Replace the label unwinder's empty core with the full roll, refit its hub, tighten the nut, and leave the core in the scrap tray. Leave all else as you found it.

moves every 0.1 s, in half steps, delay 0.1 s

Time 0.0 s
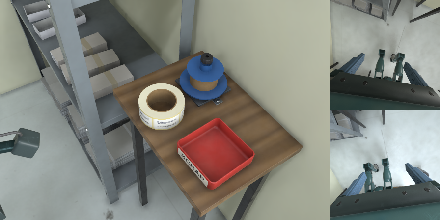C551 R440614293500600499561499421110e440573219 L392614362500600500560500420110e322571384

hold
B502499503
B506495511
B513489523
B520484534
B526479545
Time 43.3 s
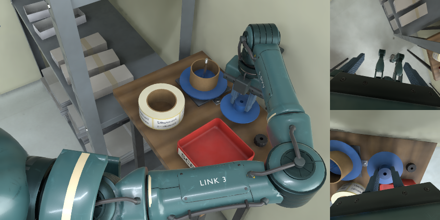C551 R548663388500600500580500439031e549615312 L390614400500600500599500485110e324571366

R500532500
R500516500
hold
hold
R500502500500500500514
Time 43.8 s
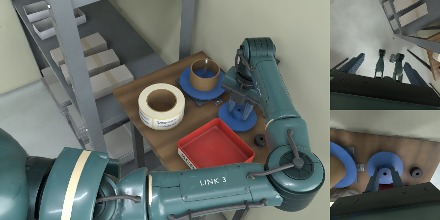C551 R548672388500600500580500439031e549617312 L390614400500600500599500485110e324571366

hold
hold
hold
R500496500
R500482500
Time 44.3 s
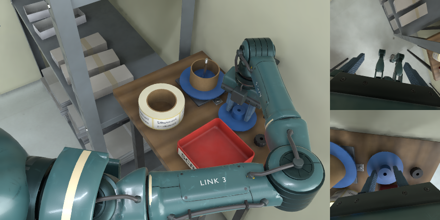C551 R548672388500600500580500439045e549617312 L390614400500600500599500485110e324571366

R500464500500500500540
R499436502500500500540
R495416507500500500540e495472514
R481414528500500500540
R461424553500500500536
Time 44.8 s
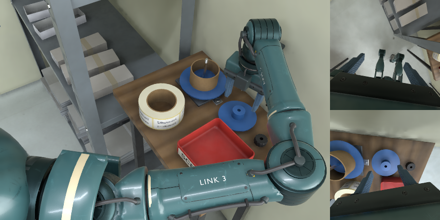C551 R547658389500600500579500439073e549614313 L390614400500600500599500485110e324571366

R446442575
R439456584
R436472589
R437486588
R448514571500500500500
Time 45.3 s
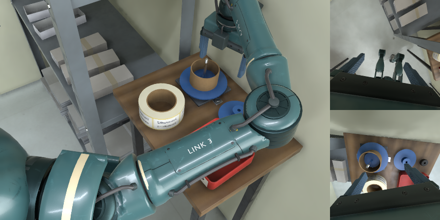C551 R533646409500600500580500439105e542603332 L390614400499600500599501485110e324571366

R464540548
R483566525e492514522
R494578508e504520505
R500566500
R501548498
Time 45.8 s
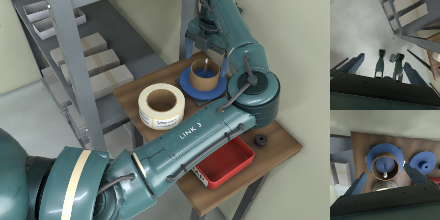C551 R526657418500600500580500439105e537604343 L390614400500600500599500485110e324571366

R500524500
hold
hold
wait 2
R500500500500500500469
hold
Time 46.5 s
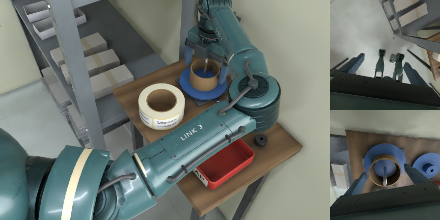C551 R526664417500600500580500439105e537607343 L390614400500600500599500485110e324571366

hold
hold
hold
hold
R500490500
